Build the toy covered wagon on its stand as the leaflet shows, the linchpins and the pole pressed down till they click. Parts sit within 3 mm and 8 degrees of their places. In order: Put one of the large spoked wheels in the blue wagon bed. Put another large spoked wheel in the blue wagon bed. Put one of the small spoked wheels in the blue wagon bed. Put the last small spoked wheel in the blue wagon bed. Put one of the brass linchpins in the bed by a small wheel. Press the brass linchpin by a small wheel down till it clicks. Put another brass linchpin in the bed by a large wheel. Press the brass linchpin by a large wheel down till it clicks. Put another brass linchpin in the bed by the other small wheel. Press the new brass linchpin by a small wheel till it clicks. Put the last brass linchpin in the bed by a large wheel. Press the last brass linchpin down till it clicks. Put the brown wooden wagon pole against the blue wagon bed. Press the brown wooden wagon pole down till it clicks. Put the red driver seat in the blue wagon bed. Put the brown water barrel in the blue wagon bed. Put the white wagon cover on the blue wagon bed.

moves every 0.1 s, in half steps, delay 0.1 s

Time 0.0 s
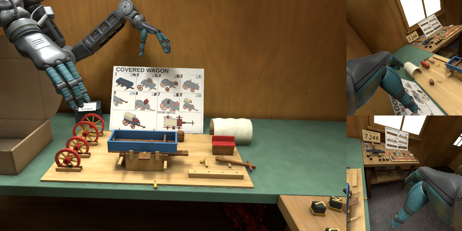C521 R446543385520597517573497432096t515488623i521606624m504606625r487607622e351526336 L482538522513596475406520529096t515512623i521394624m504394625r487393622e381550536

hold
R500494500 L500494500
R500480500e500482500 L500480500e500482500
R500464500e500464500 L500464500e500464500
R502458499e497454500 L500458500e497456500
R500468500e497462500 L500468500e497464500
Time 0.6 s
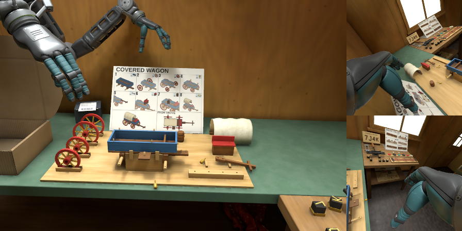C521 R446537385520597517573497432096t515488623i521606624m504606625r487607622e351520336 L482532522513596475406520529096t515512623i521394624m504394625r487393622e381544536

R500482500e498478501 L500482500e499480498
hold
hold
hold
hold
R500500500
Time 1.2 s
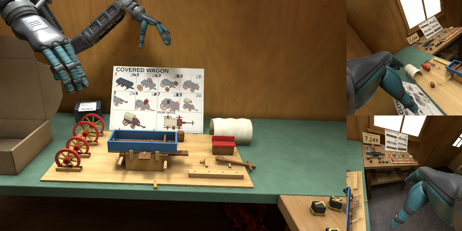C521 R446535385520597517573497432096t515488623i521606624m504606625r487607622e351517336 L482530522513596475406520529096t515512623i521394624m504394625r487393622e381541536

B505500493
B515500480
B528501462
B539502447
B547503436
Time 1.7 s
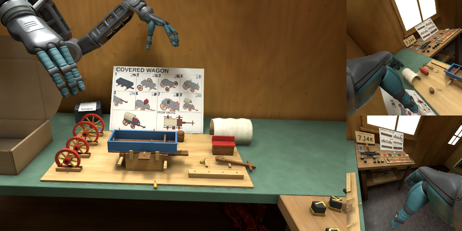C521 R447535375522597515566497425096t515488623i521606624m504606625r487607622e349517336 L497530508510596473410520538096t515512623i521394624m504394625r487393622e398541531

B551506431
B551509429
B547510433
B541511441
B531510454
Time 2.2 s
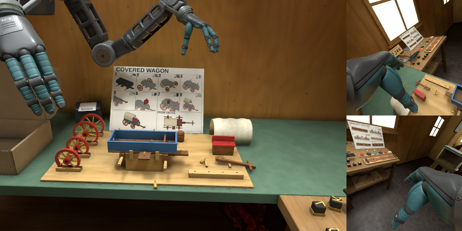C521 R449535353525596509547497412096t515488623i521606624m504606625r487607622e344517339 L529530470504596472421520558096t515512623i521394624m504394625r487393622e439541517

B520507470
B508503487
hold
hold
hold
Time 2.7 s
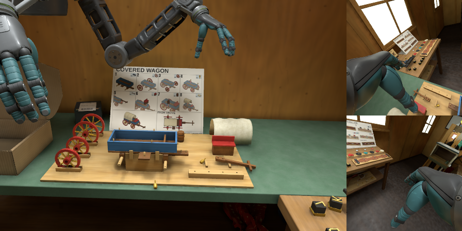C521 R448535349525597508542497409096t515488623i521606624m504606625r487607622e343517340 L534530462502596472424520562096t515512623i521394624m504394625r487393622e447541514

hold
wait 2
Lm500501500
Li498500500m500515500r500508501
Li496500500m500547485r500538496
Li495500500m501556465r502563471
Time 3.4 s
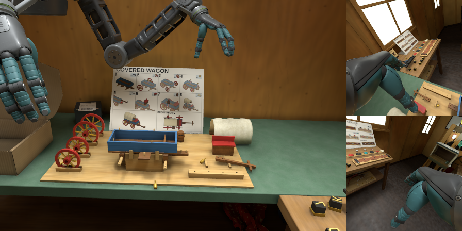C521 R449535349525597508542497409096t515488623i521606624m504606625r487607622e343517340 L534530462502596472424520562094t515512623i519394624m504412624r487405623e447541514

Li496500500m502544453r502555450
Lm502519463r503530453
Lr501506471
hold
Lm500500498r500499495
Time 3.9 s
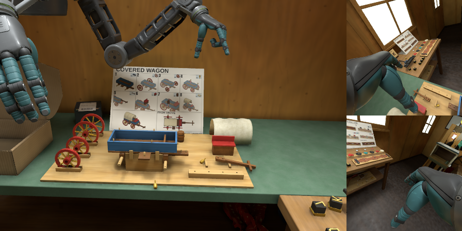C521 R449535349525597508542497409096t515488623i521606624m504606625r487607622e343517340 L534530462502596472424520562072t515512623i515395624m506456575r490460568e447541514

Lm500500499
Ri501500500r500492501
Ri502500500m501500500r500462496
Rm502500500r502437471
Ri502500500m502500500r502445450
Rr503470453
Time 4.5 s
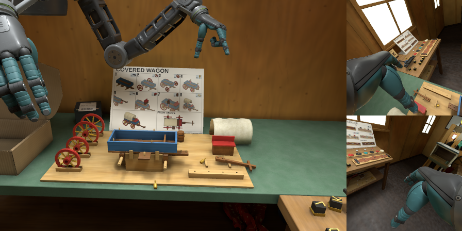C521 R449535349525597508542497409096t515488623i523605624m505606625r488555608e343517340 L534530462502596472424520562072t515512623i515395624m506456574r490460566e447541514

Rr501494471
Rr500500490
Rr500501495
R505496506500496500500t500511501i500485501m500488500 L496512498500502500500t500489501i500516500e498502515
R516488518498488501500t500512501 L490534495500506503500t500488501i500517499e493502543
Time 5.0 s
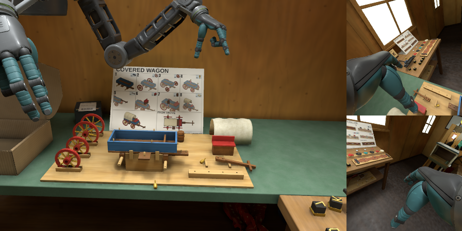C521 R449535349525597508542497409096t515488623i524605624m506606625r490540567e343517340 L534530462502596472425520562072t515512623i515395624m506456574r490460566e447541515

R526478533498478504500t500513501i500487500m500488500 L482562495500510506500t500487501i500515496e487502564
R538470546497470505500t500512500i500490500m500488500 L475586493498514510500t500490497i500514483e475506551
R543464552495464507500t500513500i500488500m500488500 L471602491498518513500t500489491i501512485
R543464555495462507500t500512500i500488500m500488500 L470608487499518511500t501487483i501510488
R539466556494460505500t500511500i500489500m500488500 L470610487499518511500t500490485i501509497
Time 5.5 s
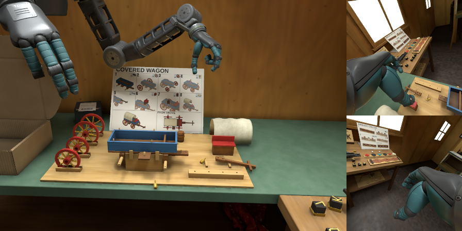C521 R457528359518598510562496422060t515509624i524582626m506585625r490540566e357519339 L528549460492595471431515571037t515491619i516423609m506456574r490460566e440543525

R533470556495460504500t500511500i500488500m500488500 L468610488499518511500t501489490i501511499
R526476554495462504500t500510500i500495500m500488500 L470608490499518511500t501490496i501505500
R521480551494462505500t500509500i500495500m500495500 L470608490499518511500t501490499i500505500e486504491
R514486549493462504500t500503500m500496500 L468610488501520510500t500499499i500502499
R507488547494462502500i500499500m500499500 L467608487501518510500t500495498i502509496m500500498r500500498
